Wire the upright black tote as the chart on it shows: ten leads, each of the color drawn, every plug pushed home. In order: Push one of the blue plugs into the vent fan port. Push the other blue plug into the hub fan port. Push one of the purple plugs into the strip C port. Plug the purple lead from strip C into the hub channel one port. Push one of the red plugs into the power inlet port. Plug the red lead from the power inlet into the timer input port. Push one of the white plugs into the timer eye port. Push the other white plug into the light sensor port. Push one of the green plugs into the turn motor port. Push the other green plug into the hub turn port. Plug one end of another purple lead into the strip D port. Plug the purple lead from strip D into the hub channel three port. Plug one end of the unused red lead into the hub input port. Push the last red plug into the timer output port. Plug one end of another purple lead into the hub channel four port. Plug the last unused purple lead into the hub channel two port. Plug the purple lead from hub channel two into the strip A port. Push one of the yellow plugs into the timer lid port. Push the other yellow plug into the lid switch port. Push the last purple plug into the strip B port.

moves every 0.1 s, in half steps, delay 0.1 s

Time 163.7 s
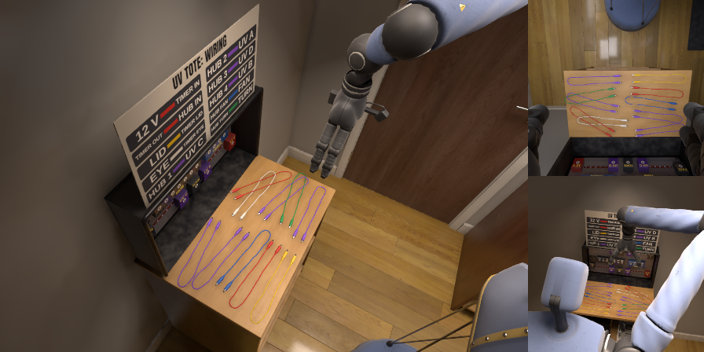C552 R555660401500600499448499415152t500408677i515590678m485590678e658551436

R501498496
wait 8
R502496500
R512498514496504507500
R520498530489508515500
R529500542483510523500e601544576
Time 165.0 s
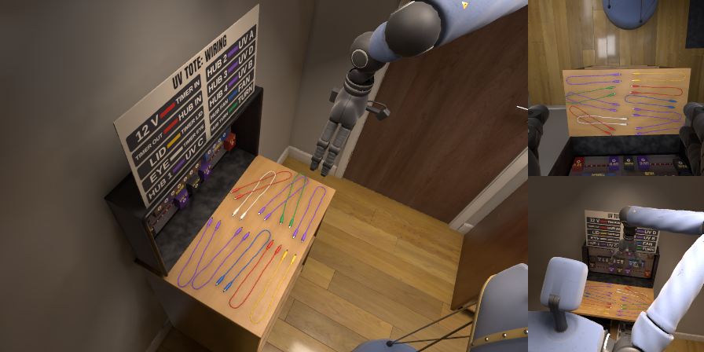C552 R556660403497600497446496416152t500408677i515590678m485590678e661552439

R530500544480512526500e614554579
R529498540478512528500e618574584
R524500537476512527500e615590583
R521502536474514527500
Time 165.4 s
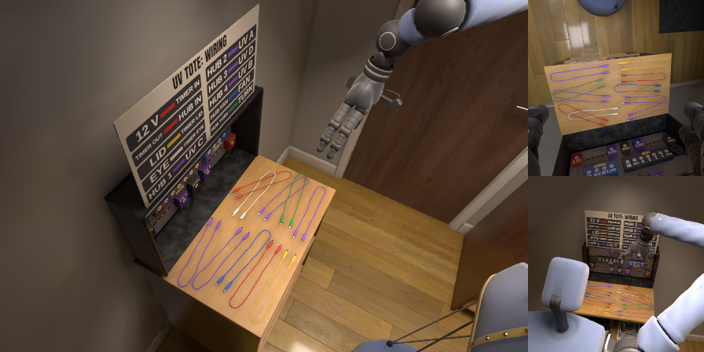C552 R561660413477596483442473423152t500408677i515590678m485590678e684563455

R521502534474514527500
R523502533474512527500
R523500535472512528500
R525502535470512528500e613618538
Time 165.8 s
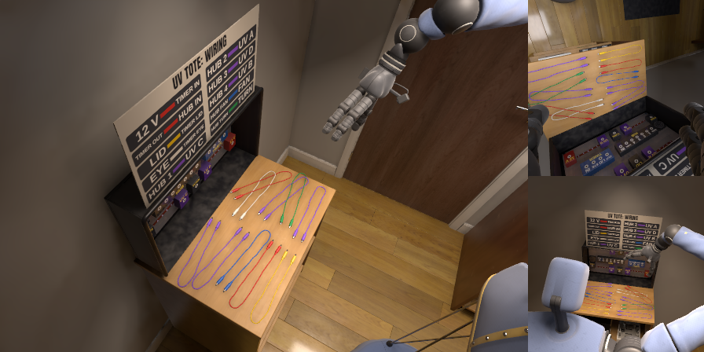C552 R565661421457585469443448437152t500408677i515590678m485590678e707584469

R524502537469512526500
R524502537467510527500
R524504539466510529500
R528506545464510530500
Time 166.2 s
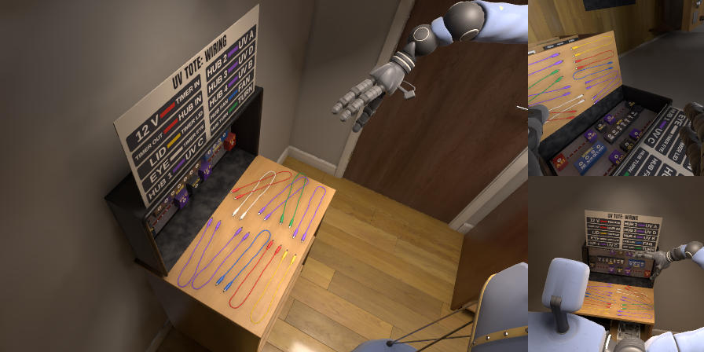C552 R570661429439566456451425456152t500408677i515590678m485590678e730609476

R531506552462510528500
R531504550465508525500
R524502539476504518500
R514500523486502512500
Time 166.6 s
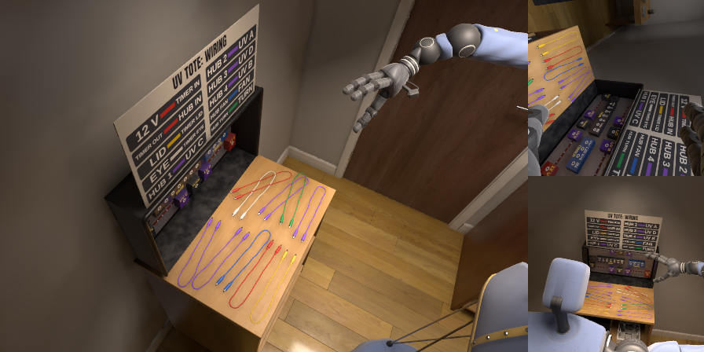C552 R576662440426541447464409480152t500408677i515590678m485590678e750633475

hold
hold
hold
hold
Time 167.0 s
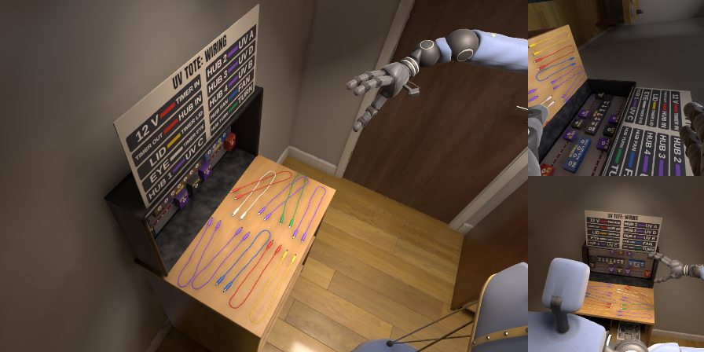C552 R576662442424536446467407484152t500408677i515590678m485590678e754638474

hold
hold
R500494494
hold
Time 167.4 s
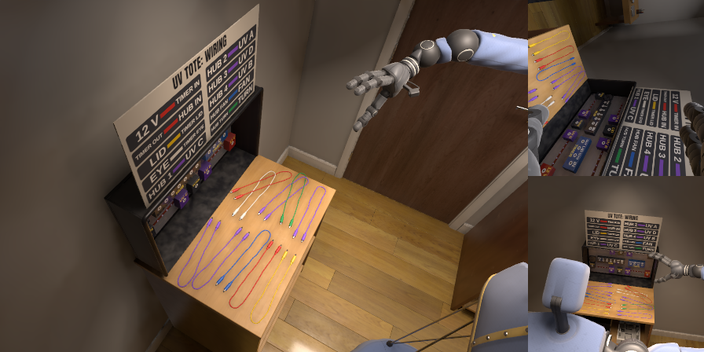C552 R577662443424536446467407484152t500408677i515590678m485590678e754638474

hold
hold
hold
B502504498
B506513493
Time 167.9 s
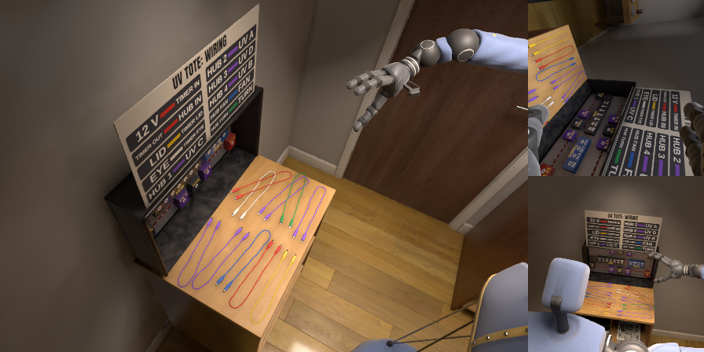C552 R577661442424536446467407484152t500408677i515590678m485590678e754638474

B512523487
R495496489 B517532482
B522541477
B526548473
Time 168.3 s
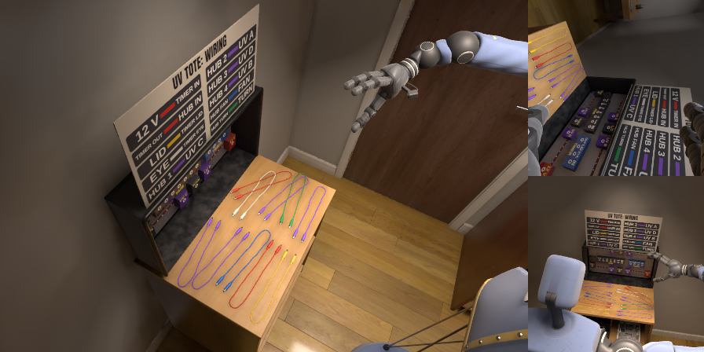C552 R575661441423536448467407485152t500408677i515590678m485590678e751637467

B528554470
B530558468
B531559467
B531557467
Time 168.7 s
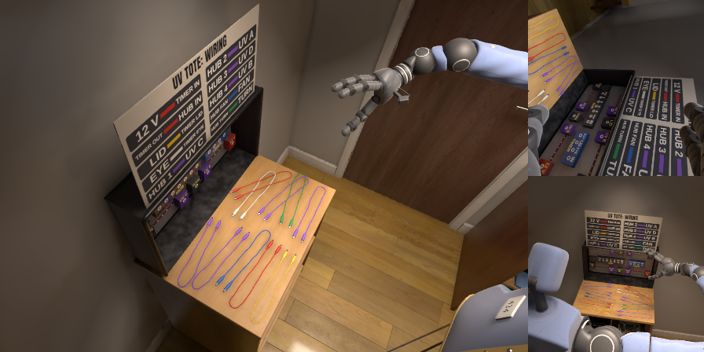C552 R566662437419536455466407488152t500408677i515590678m485590678e745638447

B530556468
B528552471
B524546475
B519537479
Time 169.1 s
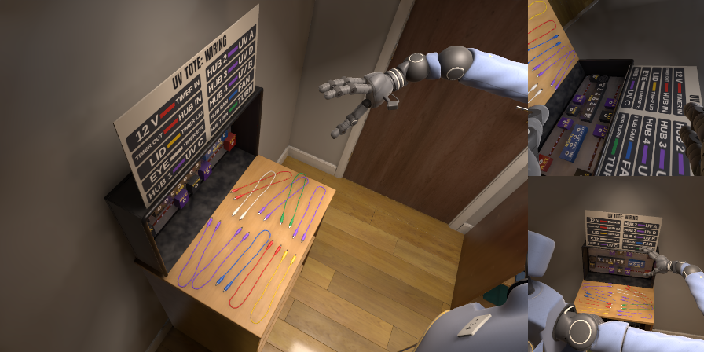C552 R556661434414536463464407491152t500408677i515590678m485590678e737638428

B515528484
B510518490
B504508496
hold
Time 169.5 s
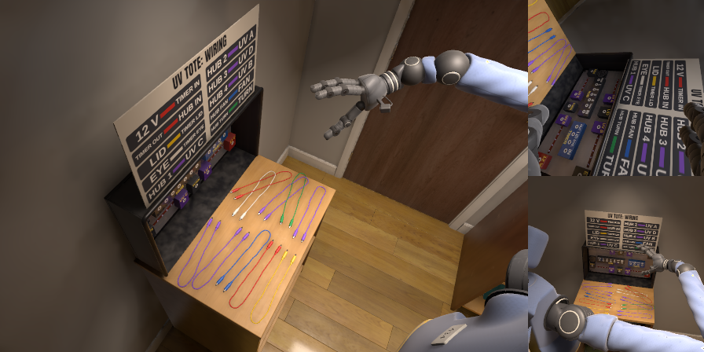C552 R552661433412536468464407493152t500408677i515590678m485590678e732638417

hold
hold
hold
R482508486496500493500
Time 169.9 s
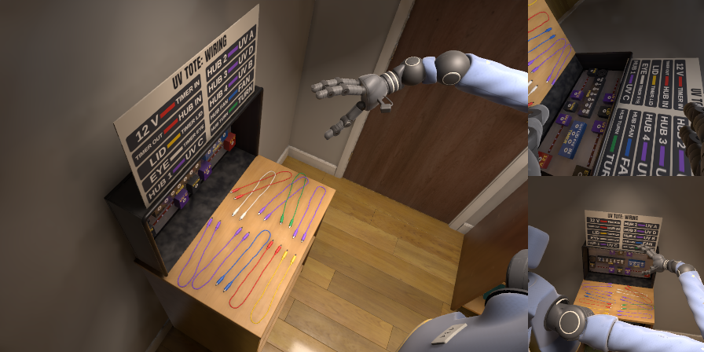C552 R552661434412536468464407493152t500408677i515590678m485590678e731638417

R472522478490500486500
R459534469484502475500
R450542465479504464500
R443544461475508457500e412428543
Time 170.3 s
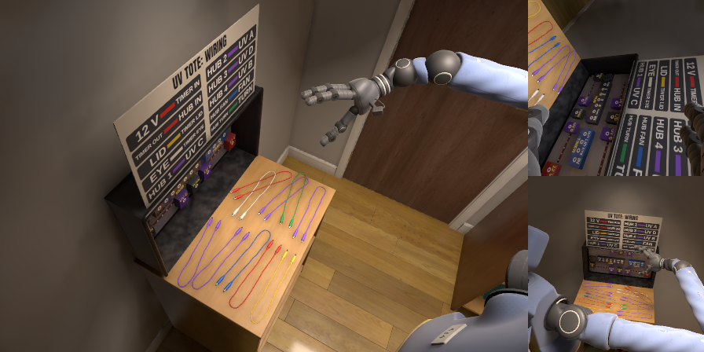C552 R547666430416542465455411500152t500408677i515590678m485590678e725633422

R442546459473510451500e397420542
R444542458474512447500e385424541
R447544460476514444500e373428538
R445544462478516444500e364426532
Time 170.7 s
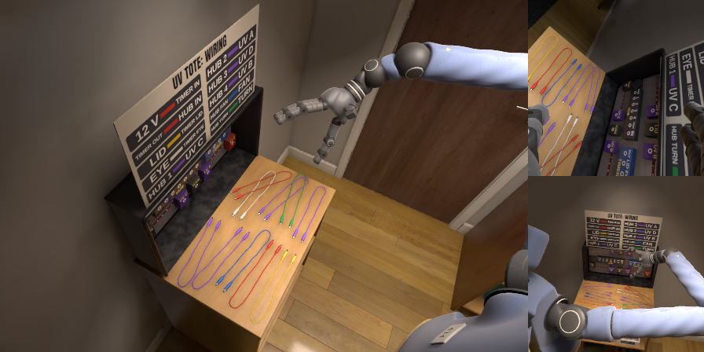C552 R535677422432562460428434520152t500408677i515590678m485590678e703617431

R445542462482518445500e357450531
R442544459486520444500e351472531
R442546457489522447500e348494528
R444544458492520452500e356496519
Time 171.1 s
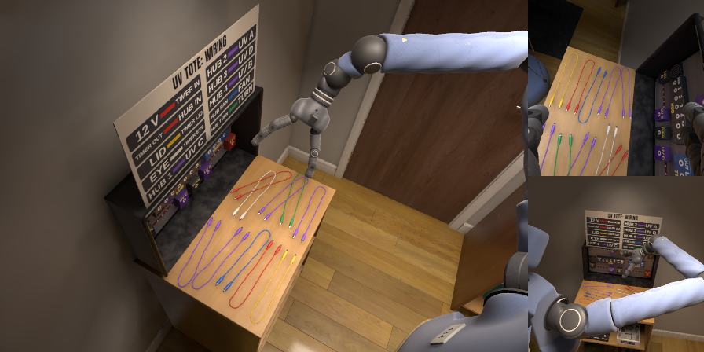C552 R524688414456579456412473539152t500408677i515590678m485590678e672605438

R449542461495516462500e372490507
R459532469498512474500
R471522476500506484500
R486510487500504492500
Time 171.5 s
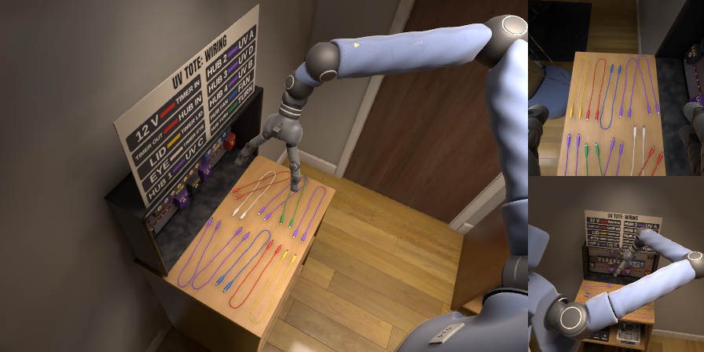C552 R513698407475586456414501550152t500408677i515590678m485590678e645603440

hold
hold
hold
R489514482502498501500t500504500i500496500m500496500
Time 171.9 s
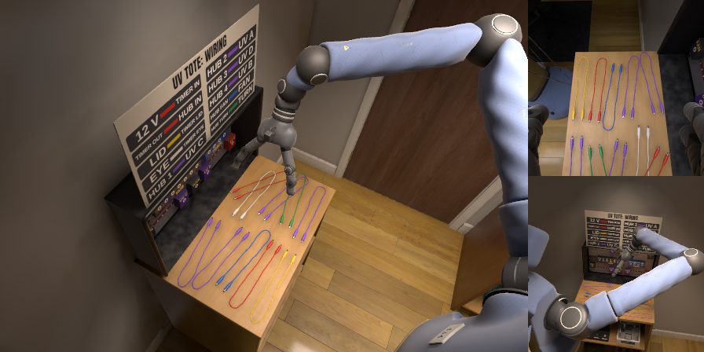C552 R511700406478587456415504552152t500408677i515590678m485590678e641603440

R480534468504496501500t500512500i500488500m500488500
R468556452506494500500t500512500e451520504
R461568442507492502500t500510499i500489499m500489499e441524502
R456580433509490504500t500507500i500489500m500489500e430530501
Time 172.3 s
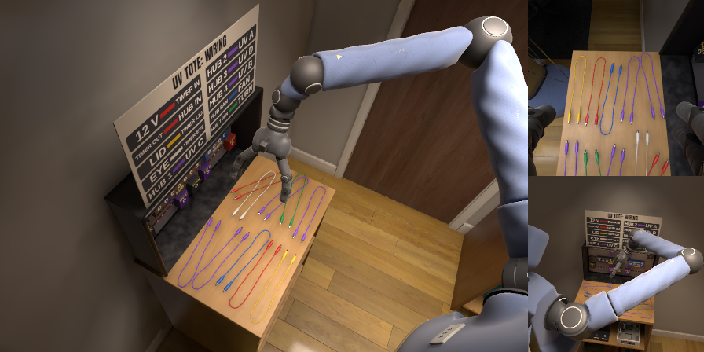C552 R507707400479588458413503549139t500419677i515580679m485580679e634605440

R454584431511488503500t500506500i500489500m500489500e421532499
R453588427513488503500t500506500i500488500m500488500e412532495
R451588428513488503500t500506500i500489500m500489500e409534492
R454580433511490503500t500507500i500489500m500489500e415540490
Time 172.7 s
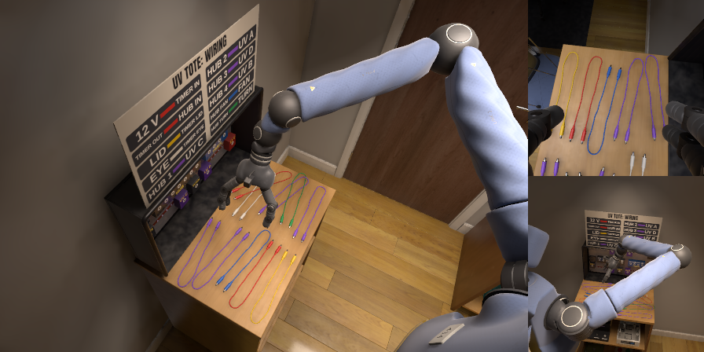C552 R498725386481591462409498542117t500427677i515567678m485567678e617611439

R463568443507492504500t500508500i500488500m500488500e432538490
R472552455505496503500t500509500i500488500m500488500
R482536467505498503500t500509500i500488497m500488497
R492516484t500509500i500488491m500488491
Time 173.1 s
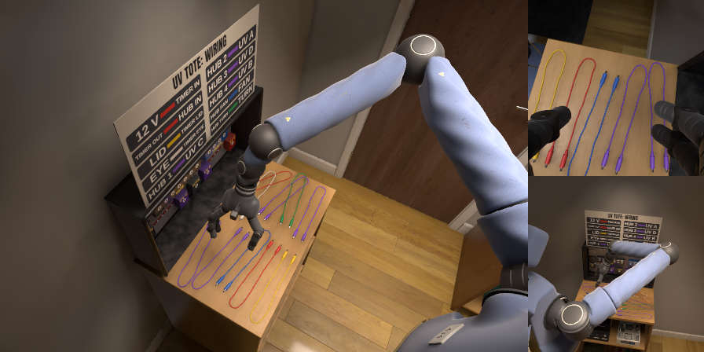C552 R489741374482592466407495536094t500436677i515552678m485553678e600618437

Rt500509500i500488486m500488486
Rt500509499i500488485m500488485
R499498496t500511495i500489490m500489490
Rt500512490i500490496m500490496
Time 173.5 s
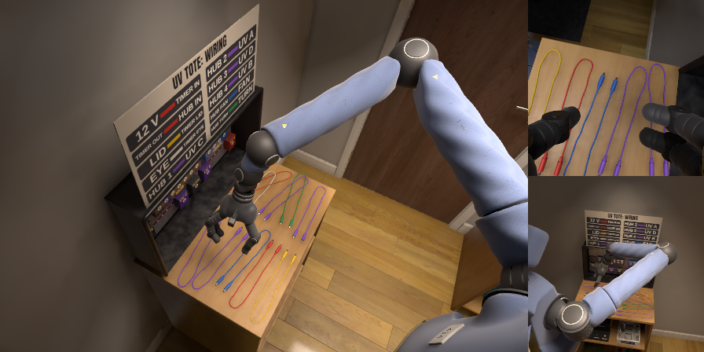C552 R488743373481593468407493536066t500447677i515536664m485536664e598619436

Rt500512485i500490499m500490499
Rt500512487i500495500m500495500
Rt500510492i500495500m500495500
Rt500507497i500496500m500496500
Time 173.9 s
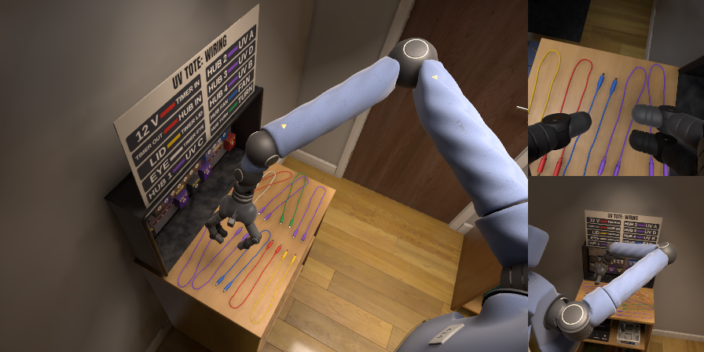C552 R488743372481593468407493536039t500464662i515524660m485525660e598619436

Rt500506499i500496500m500496500
Rt500505500
Rt500508500
Rt500506500
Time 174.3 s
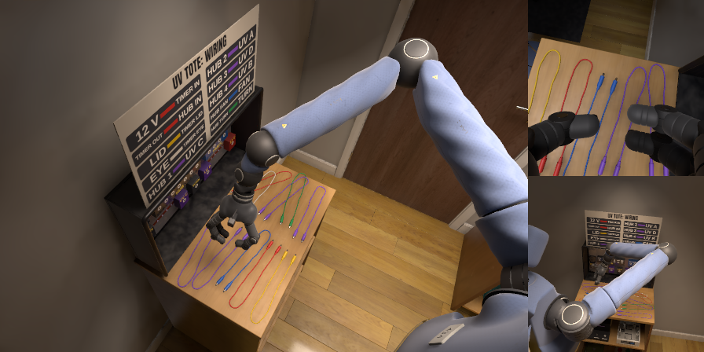C552 R488743373481593468407493536026t500472659i515521660m485521660e598619436

Rt500500499
Rt500501498i500497499m500497499
Rt500502500i500499500m500499500
Rt500503499i500498499m500498499
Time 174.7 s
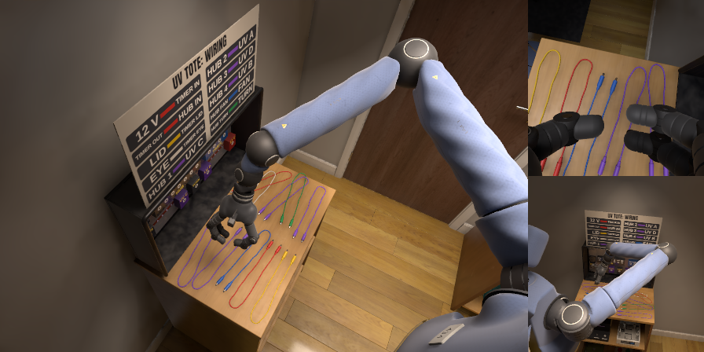C552 R488743373481593468407493536020t500476658i515519660m485519660e598619436

Rt500501501i500501500m500501500
hold
Rt500500501
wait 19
R497516488
R492540477
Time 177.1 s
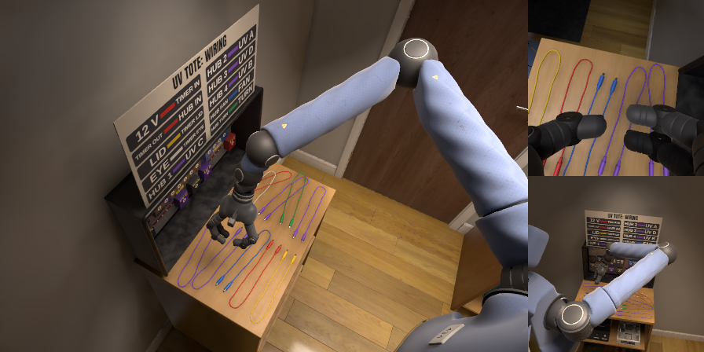C552 R488743372481593468407493536019t500478659i515520660m485520660e598619436

R487568464503498503500e466546496
R485588456503498505500e459556494
R484600451503498505500e455568493
R484596452503498505500e454570489
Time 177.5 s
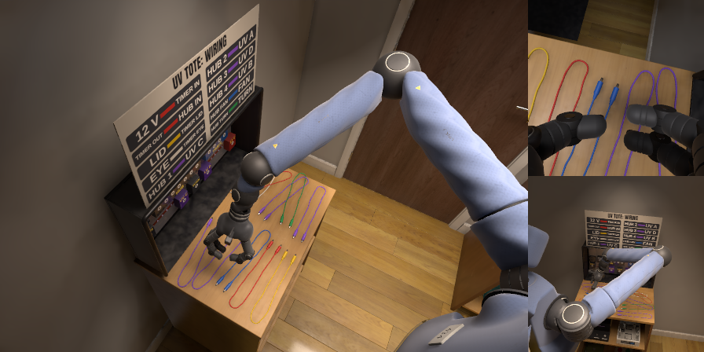C552 R485760365480593468407491534019t500478659i515520660m485520660e591628435

R488572462
R494544475
R499518488
hold
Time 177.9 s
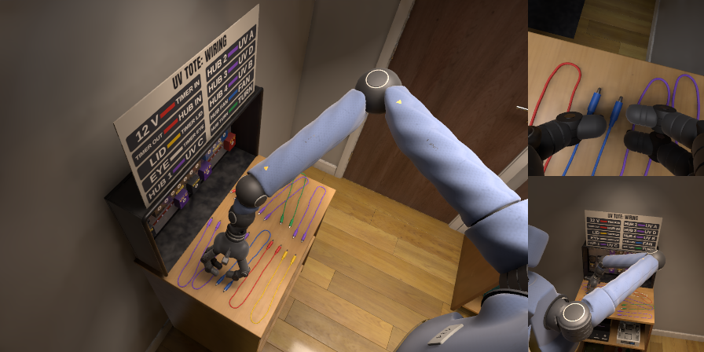C552 R483774358479593469406490534019t500478659i515520660m485520660e583639433

R500498498
hold
hold
hold
R500498498
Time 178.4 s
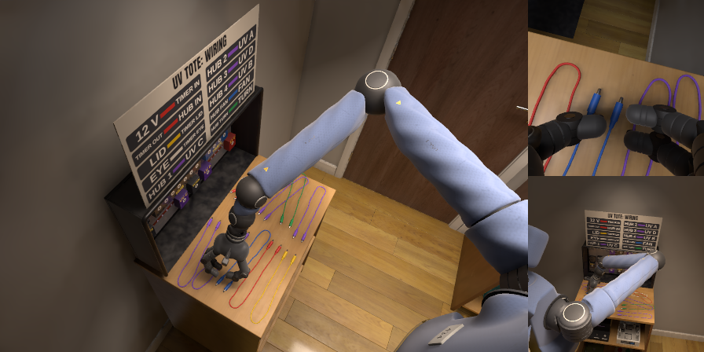C552 R483774358478593469406489534019t500478659i515520660m485520660e583640433

hold
R500498498
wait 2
R500500498t500501500
R499504496500502498500t500503498i500498499m500498499
R501506496497504495500t500502500i500498500m500498500
R500508494496504493500t500504498i500497499m500497499
